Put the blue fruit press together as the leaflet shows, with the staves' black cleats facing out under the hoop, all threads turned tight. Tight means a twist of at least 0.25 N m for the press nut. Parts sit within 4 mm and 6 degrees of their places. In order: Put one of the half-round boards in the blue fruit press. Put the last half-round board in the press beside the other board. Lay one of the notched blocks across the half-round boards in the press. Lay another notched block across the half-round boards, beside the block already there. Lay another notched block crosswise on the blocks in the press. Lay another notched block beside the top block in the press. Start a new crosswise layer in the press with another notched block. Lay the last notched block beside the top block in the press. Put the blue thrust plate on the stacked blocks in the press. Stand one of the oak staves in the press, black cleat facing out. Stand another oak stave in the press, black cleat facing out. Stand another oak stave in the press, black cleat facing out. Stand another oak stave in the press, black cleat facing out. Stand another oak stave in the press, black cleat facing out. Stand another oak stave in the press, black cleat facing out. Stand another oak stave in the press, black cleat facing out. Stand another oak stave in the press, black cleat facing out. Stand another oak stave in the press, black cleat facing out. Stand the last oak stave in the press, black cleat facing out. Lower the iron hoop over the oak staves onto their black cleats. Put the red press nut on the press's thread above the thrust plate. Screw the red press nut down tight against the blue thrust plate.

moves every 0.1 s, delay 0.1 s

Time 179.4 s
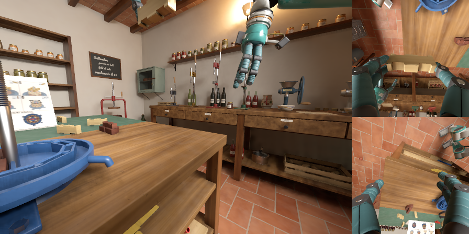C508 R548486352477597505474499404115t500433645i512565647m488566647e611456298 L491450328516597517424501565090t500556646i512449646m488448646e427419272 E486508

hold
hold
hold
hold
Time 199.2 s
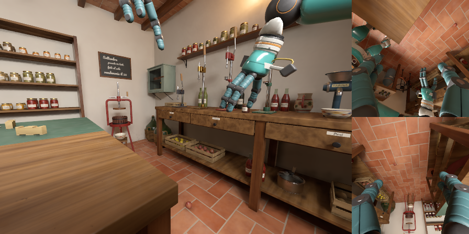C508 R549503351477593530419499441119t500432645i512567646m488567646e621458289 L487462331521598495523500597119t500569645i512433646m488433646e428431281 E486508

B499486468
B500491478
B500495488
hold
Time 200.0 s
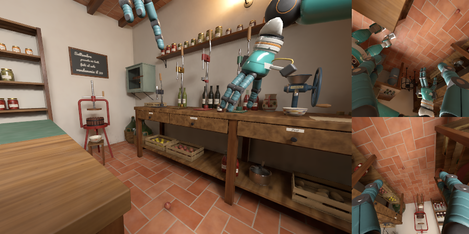C508 R549503351478593530419500441119t500432645i512567646m488567646e621458289 L487462331521598495523500597119t500569645i512433646m488433646e428431281 E486508

B502498496
B508493483
B515485466
B522477451
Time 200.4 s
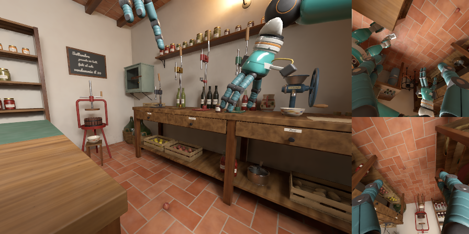C508 R549502351478593530419500441119t500432645i512567646m488567646e621458290 L487462331522597495523500597119t500569645i512433646m488433646e428431282 E486508

B527472440
B528470435
B527471437
B524475444
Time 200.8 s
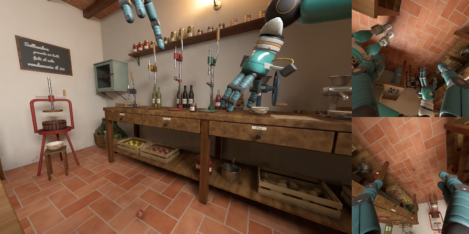C508 R549503351478593530419500441119t500432645i512567646m488567646e621458289 L487462331521598495523500597119t500569645i512433646m488433646e428431281 E486508

B519480456
B512488472
B505495489
hold
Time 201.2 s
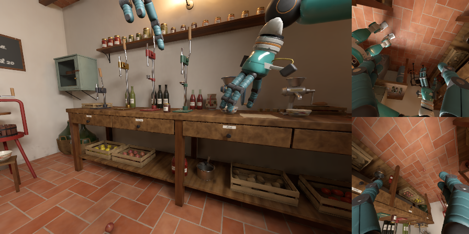C508 R549503351477593530419499441119t500432645i512567646m488567646e620458288 L487462331521598494523501597119t500569645i512433646m488433646e428431280 E486508

hold
hold
hold
hold
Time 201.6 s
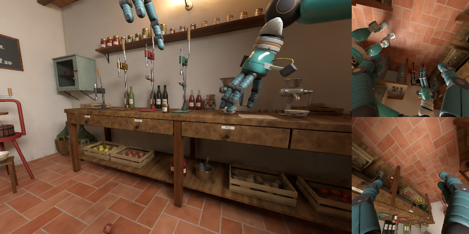C508 R549503351478593530419500441119t500432645i512567646m488567646e621458289 L487462331521598495523500597119t500569645i512433646m488433646e428431281 E486508

hold
hold
B501499501
B504498505
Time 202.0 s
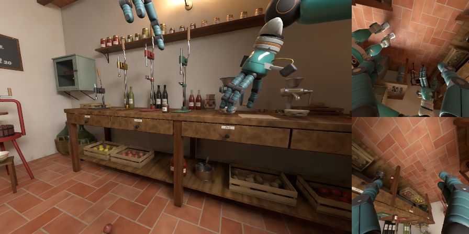C508 R549503351478593530419500441119t500432645i512567646m488567646e621458289 L487462331521598495523500597119t500569645i512433646m488433646e428431281 E486508

B507495511
B511492516
B515490521
B519488525
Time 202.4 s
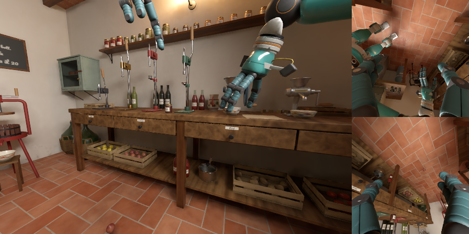C508 R549502351478593530419500441119t500432645i512567646m488567646e621458289 L487462331522598495523500597119t500569645i512433646m488433646e428431281 E486508

B523486530
B526484536
B530481541
B533479545
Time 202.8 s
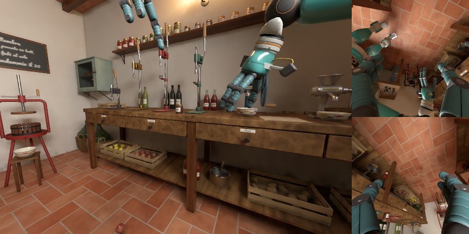C508 R549503351478593530419500441119t500432645i512567646m488567646e620458293 L487462331521598495523500597119t500569645i512433646m488433646e428431282 E486508

B536478549
B539477552
B542474557
B545473561
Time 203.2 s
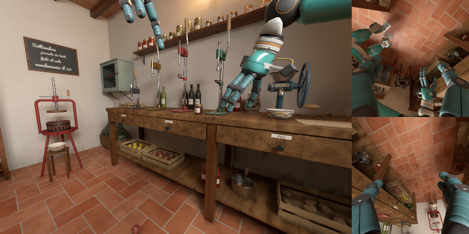C508 R549503351478593530419500441119t500432645i512567646m488567646e621458289 L487462331521598495523500597119t500569645i512433646m488433646e428431281 E486508

B548471565
B550470567
B552469570
B554469571
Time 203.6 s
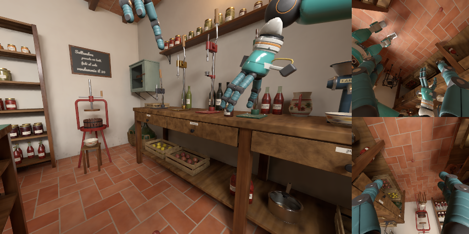C508 R549503351478593530419500441119t500432645i512567646m488567646e621458289 L487462331521598495523500597119t500569645i512433646m488433646e428431281 E486508

B556468574
B558467578
B559466580
B559465579
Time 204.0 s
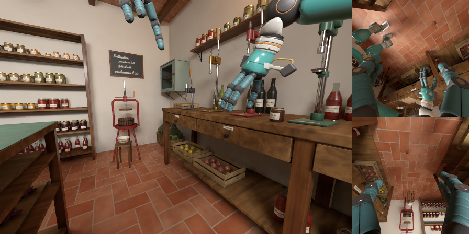C508 R549503351478593530419500441119t500432645i512567646m488567646e621458289 L487462331521598495523500597119t500569645i512433646m488433646e428431281 E486508

B561465581
B561465582
B561465582
B561465581
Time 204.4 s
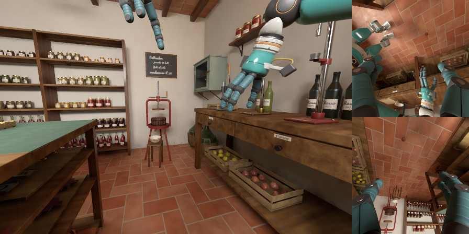C508 R549503351478593530419500441119t500432645i512567646m488567646e621458289 L487462331521598495523500597119t500569645i512433646m488433646e428431281 E486508

B561465581
B561465581
B560465581
B559466579
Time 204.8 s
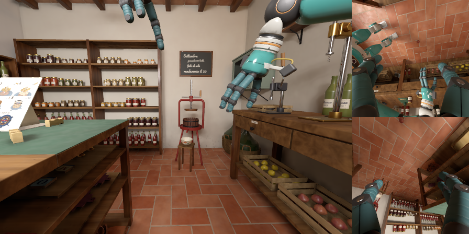C508 R549503351478593530419500441119t500432645i512567646m488567646e621458289 L487462331521598495523500597119t500569645i512433646m488433646e428431281 E486508

B557467576
B557467575
B555468574
B553469571
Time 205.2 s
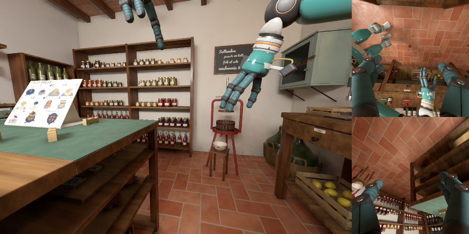C508 R549503351478593530419500441119t500432645i512567646m488567646e621458289 L487462331522598495523500597119t500569645i512433646m488433646e428431281 E486508

B551470568
B548471565
B545473561
B542474558
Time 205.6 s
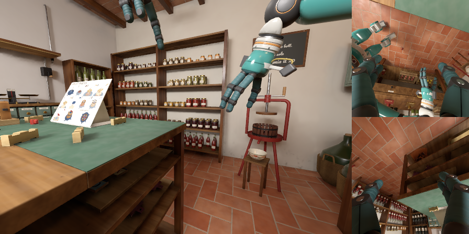C508 R549503351478593530419500441119t500432645i512567646m488567646e621458289 L487462331521598495523500597119t500569645i512433646m488433646e428431281 E486508

B540476554
B537477550
B534479546
B530481542
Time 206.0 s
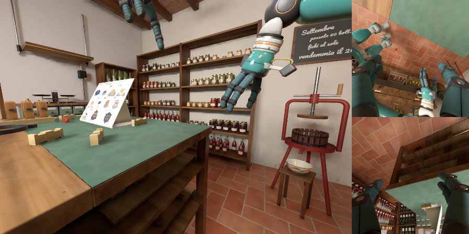C508 R549503351478593530419500441119t500432645i512567646m488567646e621458289 L487462331522598495523500597119t500569645i512433646m488433646e428431281 E486508

B527483537
B523485532
B520487527
B516490522
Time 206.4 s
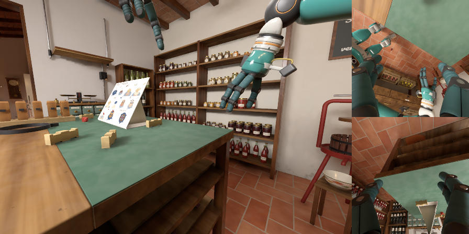C508 R549503351478593530419500441119t500432645i512567646m488567646e621458289 L487462331522598495523500597119t500569645i512433646m488433646e428431281 E486508

B512492517
B509494512
B505497507
hold
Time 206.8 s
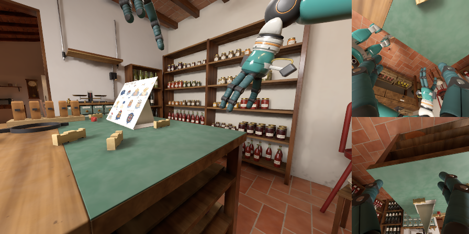C508 R549503351478593530419500441119t500432645i512567646m488567646e621458289 L487462331522598495523500597119t500569645i512433646m488433646e428431281 E486508

B500500501
B501499501
B502498503
B503498504
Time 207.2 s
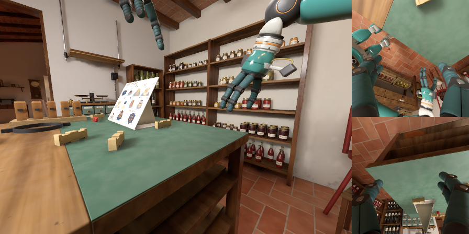C508 R549502351478593530419500441119t500432645i512567646m488567646e621458289 L487462331522598495523500597119t500569645i512433646m488433646e428431281 E486508

B504497505
B505497506
B505497507
B506496508
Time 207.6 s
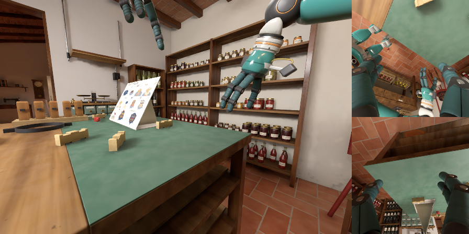C508 R549503351478593530419500441119t500432645i512567646m488567646e621458289 L487462331521598495523500597119t500569645i512433646m488433646e428431281 E486508

B506496508
B507495509
B507495510
B508495511
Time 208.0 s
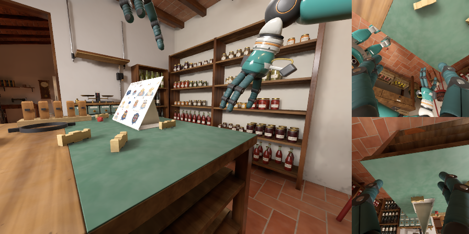C508 R549503351478593530419500441119t500432645i512567646m488567646e621458290 L487462331521598495523500597119t500569645i512433646m488433646e428431281 E486508

B508495511
B508495512
B508494512
B509494512
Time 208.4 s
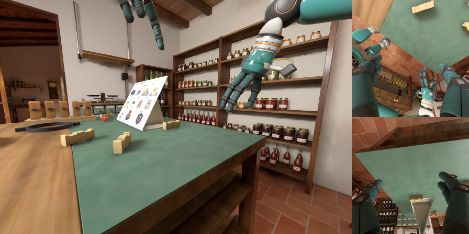C508 R549503351478593530419500441119t500432645i512567646m488567646e621458290 L487462331521598495523500597119t500569645i512433646m488433646e428431281 E486508

B509494512
B509494513
B509494512
B509494512
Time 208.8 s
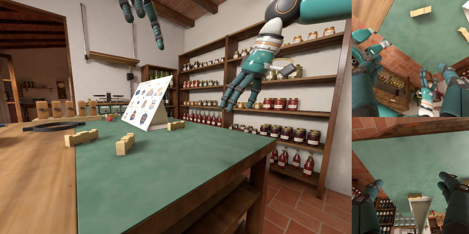C508 R549503351478593530419500441119t500432645i512567646m488567646e621458289 L487462331521598495523500597119t500569645i512433646m488433646e428431281 E486508

B509494512
B508495512
B508495511
B508495511
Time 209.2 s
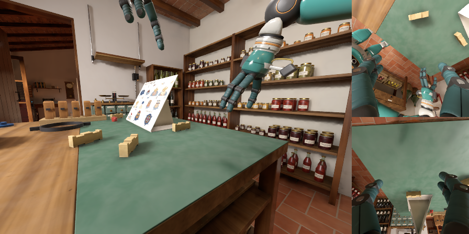C508 R549503351478593530419500441119t500432645i512567646m488567646e621458289 L487462331521598495523500597119t500569645i512433646m488433646e428431281 E486508

B507495510
B507495509
B506496509
B506496508
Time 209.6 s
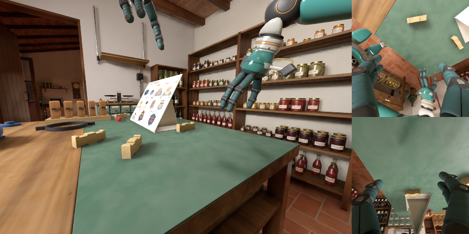C508 R549503351478593530419500441119t500432645i512567646m488567646e621458289 L487462331521598495523500597119t500569645i512433646m488433646e428431281 E486508

B505497507
B504497506
B504497505
B503498504
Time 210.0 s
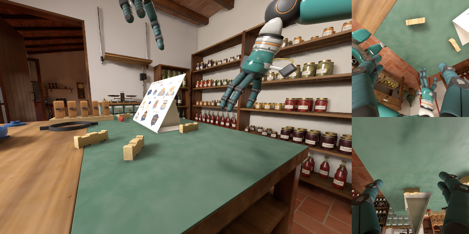C508 R549503351478593530419500441119t500432645i512567646m488567646e621458289 L487462331521598495523500597119t500569645i512433646m488433646e428431281 E486508

B502499503
B501499502
hold
hold
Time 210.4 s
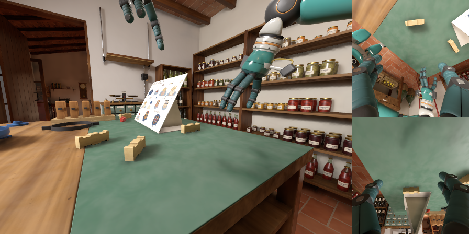C508 R549503351478593530419500441119t500432645i512567646m488567646e621458289 L487462331521598495523500597119t500569645i512433646m488433646e428431281 E486508

hold
hold
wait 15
R495503507 L498509501500499500500
R489506516 L495521503500498500500
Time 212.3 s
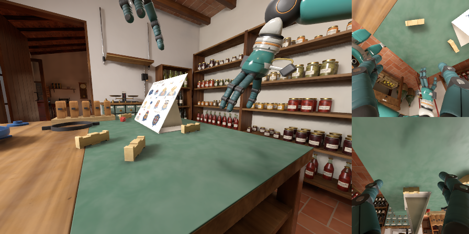C508 R549503351478593530419500441119t500432645i512567646m488567646e621458289 L487462331521598495523500597119t500569645i512433646m488433646e428431281 E486508

R479510529 L490538506500497500500
R472513540 L486551507500496500500
R467516547 L484560508500495500500
R465517550 L484563509500494500500
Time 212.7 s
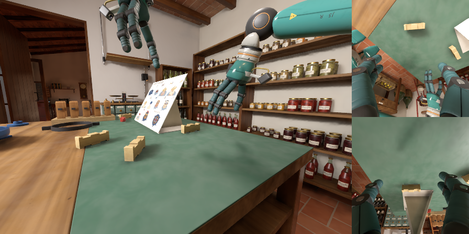C508 R540507363477593530419499441119t500432645i512567646m488567646e612464300 L484477333522598496519500598119t500569645i512433646m488433646e421438282 E486508

R465517550 L485563508500495500500
R467516547 L484561507500495500500
R471514541 L486552507500495499500
R477511533 L489541506500496500500
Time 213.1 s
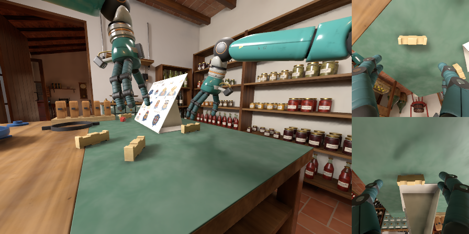C508 R525514384477593529419499441119t500432645i512567646m488567646e590472314 L477504337522598497511500599119t500569645i512433646m488433646e412451283 E486508

R485507523 L493529503500498500500
R492504514 L496518502500499500500
R496502507501500499500 L498508501
R498500503 L500503500
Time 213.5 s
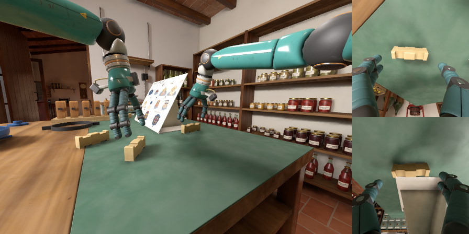C508 R518517395477593529419499441119t500432645i512567646m488567646e576474318 L473518339523597498507500600119t500569645i512433646m488433646e410459284 E486508

L500500500
hold
L500500500
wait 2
R499504499501501501500t500505500i500495500m500495500 L501504498501500499500t500494500i500506500m500506500
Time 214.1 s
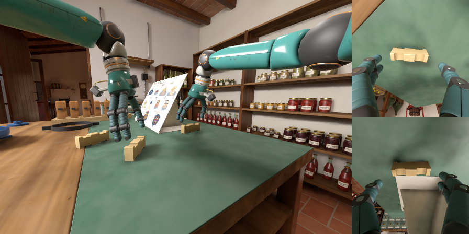C508 R518517396478593530419500441119t500432645i512567646m488567646e575473318 L473519339522597498507500600119t500569645i512433646m488433646e410459284 E486508

R499509498502502502500 L502508497
R499514499i500495500m500495500 L502513498e498503499
R500517500t500502500i500495500m500495500 L501517499500500499500t500497500i500505500m500505500
R500517500t500502500i500495500m500495500 L501517500i500505500m500505500
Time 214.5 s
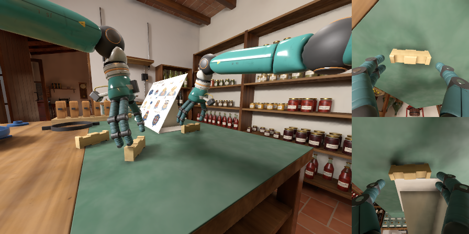C508 R517522395477592532418500442108t500437645i512562647m488562647e577475318 L474523338523597499507499600107t500563645i512439647m488439647e409460283 E486508

R500514500t500502500i500495500m500495500 L500514500t500498500i500505500m500505500
R500510500t500503500i500495500m500495500 L500509500t500497500i500505500m500505500
R500506500t500503500i500495500m500495500 L499506500t500497500i500505500m500505500
R500503500t500504500i500495500m500495500 L500503500t500496500i500505500m500505500
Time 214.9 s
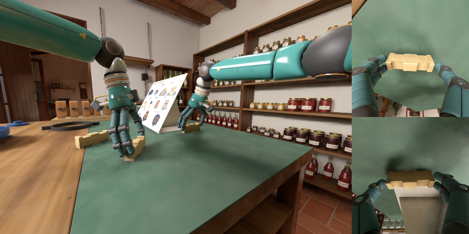C508 R517527395477592532418500443098t500440646i512555646m488555646e577479318 L474528338524597499507499600097t500560646i512445646m488445646e408463284 E486508

Rt500504500i500495500m500495500 L500502500t500496500i500506500m500506500
Rt500504500i500495500m500495500 Lt500496500i500506500m500506500
Rt500500501i500499500m500499500 Lt500497501i500503501m500503501
Rt500506501i500495501m500495501 Lt500491501i500507501m500507501
Rt500514501i500490501m500490501 Lt500483501i500511501m500511501
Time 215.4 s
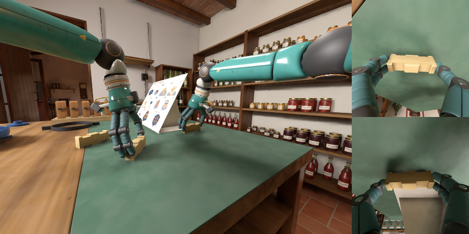C508 R517528395477592532418500443094t500441646i512552646m488553646e577479318 L474529338524597499507499600093t500558646i512448647m488448647e408464284 E486508

Rt500518500i500487500m500487500 L500499500t500483501i500513500m500512500
R500501500 L500492500t500481500i500514500m500514500
R500500500t500518500i500485500m500485500 L498484499500497500500i500515500m500515500
R500493499 L489476495500486501500
R499485497 L478473491500473501500
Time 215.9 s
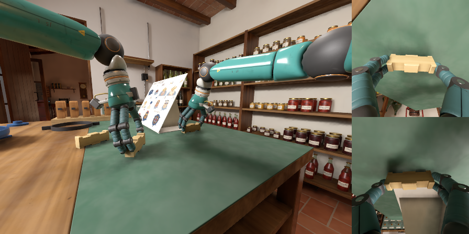C508 R517528395477592532418499443091t500444646i512551647m488551647e577478318 L473524337524597500502499600090t500556646i512449647m488449647e406460282 E486508

R496478485500496500500 L468471487500460501500
R492475471500491500500 L463472484499453501500
R490475457499487500500e525486493 L465474484499453500500e473473470
R488477448499484500500 L468478486499456500500
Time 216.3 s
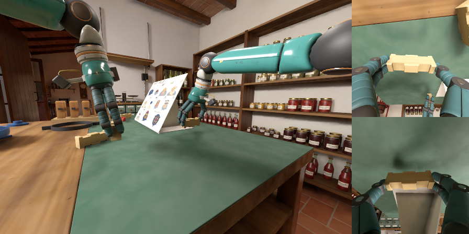C508 R516519389475592531422500437091t500444646i512551647m488551647e581475317 L461513333520597512453499588090t500556646i512449647m488449647e396451273 E486508

R487479444499483499500 L473482488499464500500
R486480443499483499500 L478486491499471500500
R486481445499483500500 L485490494499480501500
R488482450499484500500 L491493497500488501500
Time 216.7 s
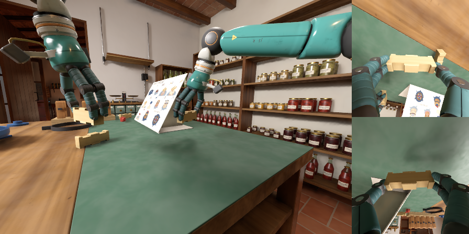C508 R510510365470592524439501420091t500444646i512551647m488551647e591470313 L448505328512597520413500549090t500556646i512449647m488449647e388443263 E486508

R490485457499486500500 L496497499500494500500
R491487466499489500500 L499499499
R493491476499493499500
R496494485499495500500 L500500500
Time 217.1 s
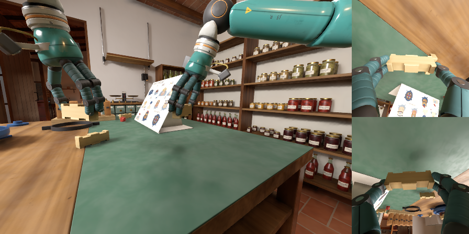C508 R505503344466593516458500409091t500444646i512551647m488551647e594467312 L446503327509597521408500539090t500556646i512449647m488449647e387442262 E486508

R498497493
hold
R500500500
hold
hold
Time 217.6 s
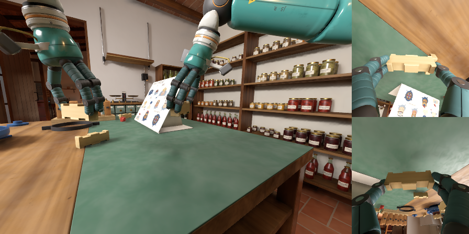C508 R504502341465593515461500408091t500444646i512551647m488551647e594467312 L446503327509597521408500539090t500556646i512449647m488449647e387442262 E486508

B500501501
B499504503
B498507505
B496510507
B495513509
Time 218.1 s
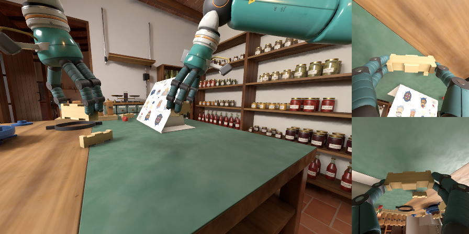C508 R504502341465593514461500408091t500444646i512551647m488551647e595467312 L446503327509597521408500539090t500556646i512449647m488449647e388442262 E486508

B495515511
B495517513
B493520515
B492523517
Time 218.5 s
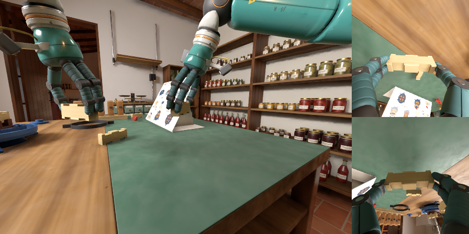C508 R504502341465593514461500408091t500444646i512551647m488551647e596467312 L446503327509597521408500539090t500556646i512449647m488449647e388442263 E486508

B492525519
B491527520
B490529522
B489530523
